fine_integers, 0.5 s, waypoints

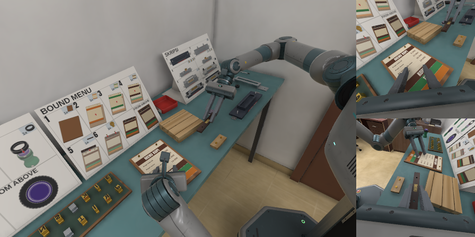R 500 -277 922, 32 70 -64, 91 -42 0, 23. L 637 -15 879, 19 -75 -64, -97 -24 0, 50. Base. Camera 489 380 1454, 17 -76 -63, -98 -18 -5
50026,-27672,92230,-20981,-13417,-9812,2297,63682,-1537,87924,19305,-15124,9092,5028,0,0,0

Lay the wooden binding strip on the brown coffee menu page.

67473,-17521,93124,-21950,-11922,-10497,30,63724,-1546,87892,19303,-15118,9085,5028,0,6,-3
